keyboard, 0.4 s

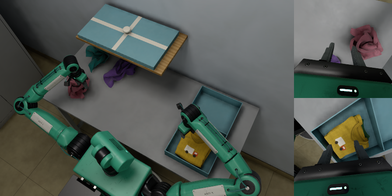R 113 1271 526, 0 100 0, 77 1 63, 60. L -491 1287 857, 0 100 0, -85 0 53, 48. Base. Camera 1452, -7 86 50, 100 8 0

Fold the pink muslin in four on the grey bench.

L> d4 f10 w2 k1 e4 l1
